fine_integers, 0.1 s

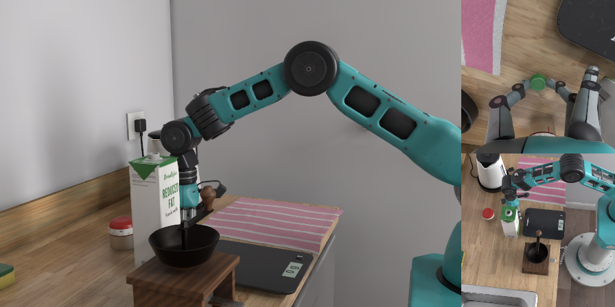R 612 60 20, 0 0 -100, -43 90 0, 22, tips 0 -19 122, 19 74 118, 0 17 123, -19 72 119. Camera 146 871 395, 39 -90 -20, -92 -40 -1
61212,6007,1989,-6996,30611,-5,2189,0,-1935,12168,1935,7372,11831,0,1734,12270,-1935,7191,11892

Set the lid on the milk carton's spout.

60757,5517,4862,-7618,30460,-10,690,0,-1286,11967,1935,7536,11732,0,734,11970,-1935,6800,12037
